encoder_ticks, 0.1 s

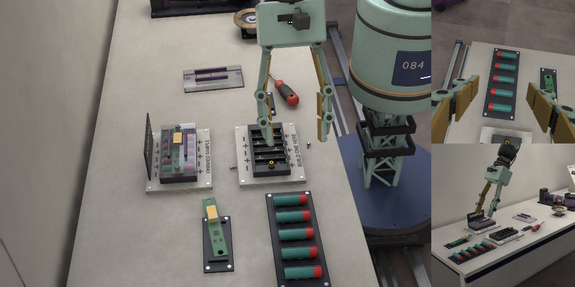R joints 46 26 126 80 23 60, 621 -417 217, 53 1 -85, 0 -100 0, 86. Torso joints 158. Camera 1418 -556 933, -74 -1 -68, 4 100 -6
2566,2347,3482,2961,2309,2726,86,158

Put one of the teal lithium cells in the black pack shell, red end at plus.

2567,2343,3480,2947,2311,2740,86,138
